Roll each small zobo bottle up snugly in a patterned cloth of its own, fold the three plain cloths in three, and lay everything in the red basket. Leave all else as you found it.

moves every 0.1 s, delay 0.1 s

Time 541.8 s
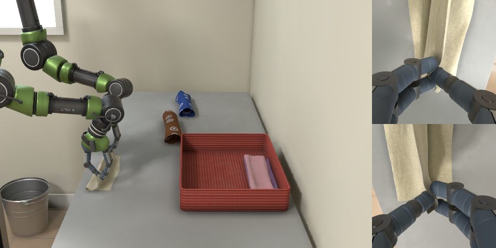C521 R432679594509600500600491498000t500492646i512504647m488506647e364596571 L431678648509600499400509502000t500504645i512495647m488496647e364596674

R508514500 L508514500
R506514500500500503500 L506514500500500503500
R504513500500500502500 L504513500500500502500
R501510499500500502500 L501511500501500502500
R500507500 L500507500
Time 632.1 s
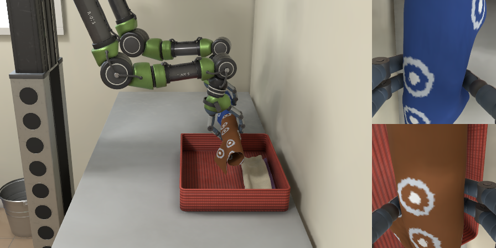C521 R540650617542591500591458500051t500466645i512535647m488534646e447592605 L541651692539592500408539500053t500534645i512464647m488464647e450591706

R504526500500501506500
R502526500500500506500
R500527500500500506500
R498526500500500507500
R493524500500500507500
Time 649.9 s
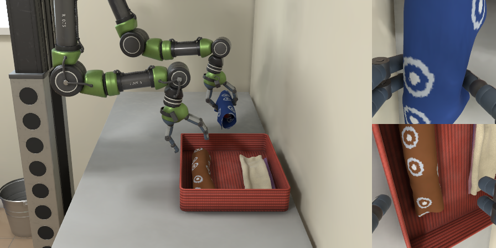C521 R504654606546589500589454500098t500442646i512557647m488557647e410597601 L541651692539592500408539500053t500534645i512464647m488464647e450591706

R455498476t500495500i500504500
R460498480499500498500t500496500i500504500m500504500
R468499485
R480499491
hold
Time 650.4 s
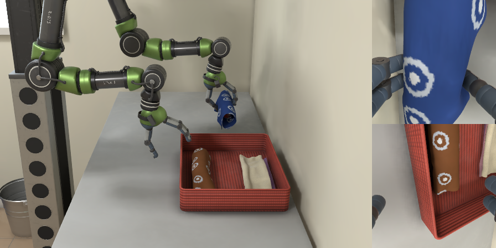C521 R490653598550587500587450500109t500436646i512563647m488563647e391593603 L541651692539592500408539500053t500534645i512464647m488464647e450591706

hold
R498500500
hold
hold
hold
hold
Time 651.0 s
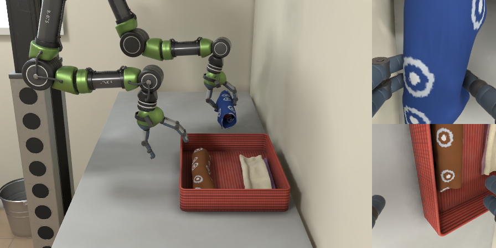C521 R488653597550587500587450500110t500436646i512563647m488563647e389593603 L541651692539592500408539500053t500534645i512464647m488464647e450591706

R499499500 B500495500
B501485500
B501474500
B501464500
B501456500
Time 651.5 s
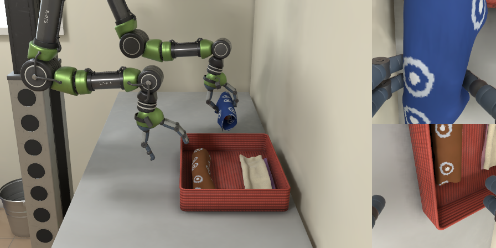C521 R488653591550587499587450500110t500436646i512563647m488563647e389593598 L542651686539592500408539499053t500534645i512464647m488464647e451591701

B502448500
B502443500
B502439500
B503437500
B503436500
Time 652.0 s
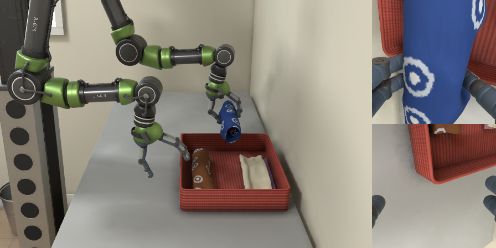C521 R488653560550587500587450500110t500436646i512563647m488563647e390593570 L542651655539592500408539500053t500534645i512464647m488464646e451591673

B502437500
B502440500
B502445500
B502451500
B501459500
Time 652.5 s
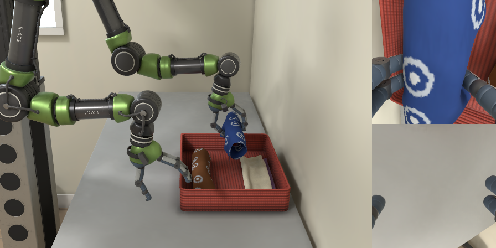C521 R489653527550587500587450500110t500436646i512563647m488563647e391593537 L543650622539592500408539500053t500534645i512464647m488464646e452591640

B501469500
B501479500
B501489500
hold
hold
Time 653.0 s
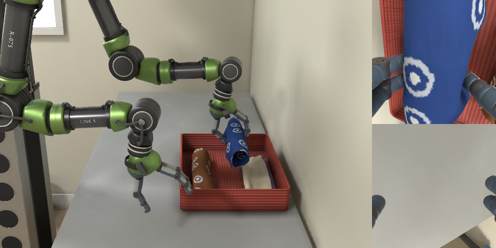C521 R490653515550587500587450500110t500436646i512563647m488563647e391593522 L544651610539592500408539500053t500534645i512464647m488464647e453591625

hold
hold
hold
hold
hold
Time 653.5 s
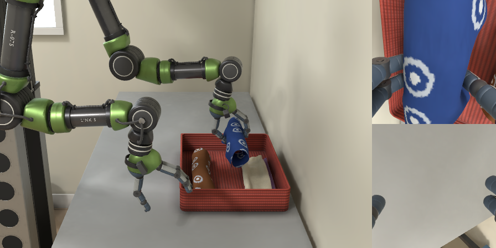C521 R490653516550587500587450500110t500436646i512563647m488563647e391593523 L544651611539592500408539500053t500534645i512464647m488464647e453591625

hold
hold
L499502501
L500507501500500501500
L501513501500500502500
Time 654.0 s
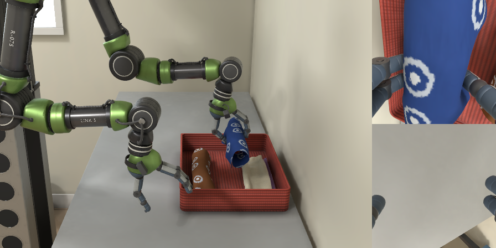C521 R490653516550587500587450500110t500436646i512563647m488563647e391593522 L544651611539592500408539500053t500534645i512464647m488464647e453591625

L503518501500500503500
L503521501500500504500
L503523501500500504500
L503523501500500504500
L503523501500500504500
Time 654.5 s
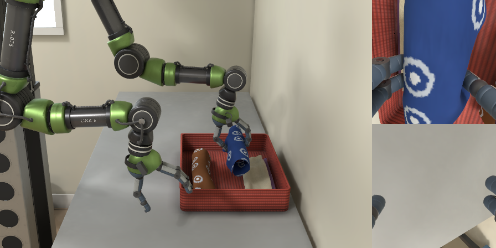C521 R490653516550587500587450500110t500436646i512563647m488563647e391593522 L545660611534594500406534500053t500534645i512464647m488464647e457589625

L503523501500500504500
L503523500500500504500
L503523500500500505500
L503523500500500505500
L501522500500500506500
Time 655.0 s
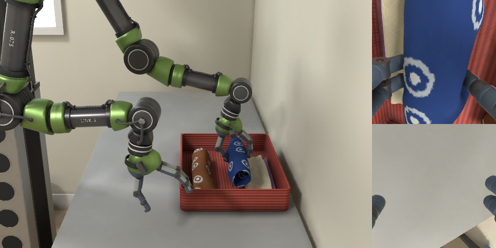C521 R490653516550587500587450500110t500436646i512563647m488563647e391593522 L547670611529596500404529500053t500534645i512464647m488464647e465585624

L498521500500500506500
L494517500500500505500
L492512501500500504500
L493507501
hold
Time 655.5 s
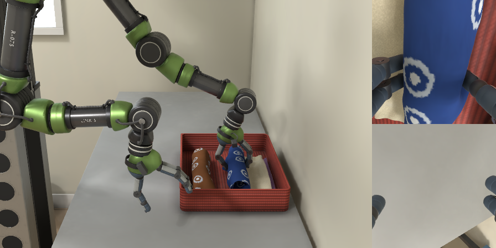C521 R490653516550587500587450500110t500436646i512563647m488563647e391593522 L546678611521598500402521500053t500534645i512464647m488464647e475579622

hold
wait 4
L499497500
hold
hold
hold
